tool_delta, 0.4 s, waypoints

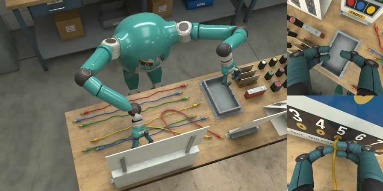R 10 1420 471, 23 61 -76, -83 -29 -48, 4, tips 0 -12 130, 12 9 131, -12 9 129. L 491 1296 829, 40 88 -24, -72 15 -68, 22, tips 0 20 130, 12 -19 131, -12 -19 131. Base. Camera 2390, 0 87 50, 100 0 0

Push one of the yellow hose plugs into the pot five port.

R510504511500501500499t500501499i500500500m500501502 L501500501500500500501t500500500i500499500m500499500 B500500500
